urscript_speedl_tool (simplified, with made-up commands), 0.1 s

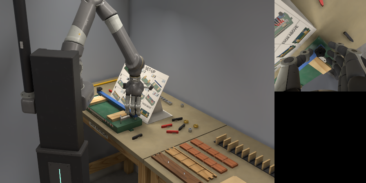R -10 950 1907, 0 100 0, -19 0 -98, 46, tips 0 -36 176, 30 33 178, 0 34 178, -30 33 178. Base. Camera 1053, 0 40 91, 100 0 0

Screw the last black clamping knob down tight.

speedl(in_tool([0.001, -0.003, 0.006, -0.01, 0.01, -2.01]), a=5)
rq_move(178)
set_thumb([0.000, 0.000, 0.000])
set_index([0.000, 0.000, 0.000])
set_middle([0.000, 0.000, 0.000])
set_ring([0.000, 0.000, 0.000])
set_base([0.000, 0.000, 0.00])
